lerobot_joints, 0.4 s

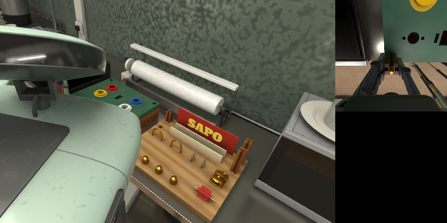R joints -82 108 73 88 -109 -107 17, 645 296 132, 0 0 -100, -48 -88 0, 27. Torso joints 617. Base. Camera -147 -266 704, 80 7 -59, 16 -98 11
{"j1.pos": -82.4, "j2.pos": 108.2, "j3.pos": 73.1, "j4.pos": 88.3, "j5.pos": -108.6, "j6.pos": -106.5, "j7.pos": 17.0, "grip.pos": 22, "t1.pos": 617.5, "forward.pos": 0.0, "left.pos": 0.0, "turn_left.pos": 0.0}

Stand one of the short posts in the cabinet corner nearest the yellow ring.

{"j1.pos": -82.5, "j2.pos": 107.1, "j3.pos": 74.0, "j4.pos": 89.3, "j5.pos": -107.8, "j6.pos": -105.7, "j7.pos": 16.7, "grip.pos": 14, "t1.pos": 616.7, "forward.pos": 0.0, "left.pos": 0.0, "turn_left.pos": 0.0}
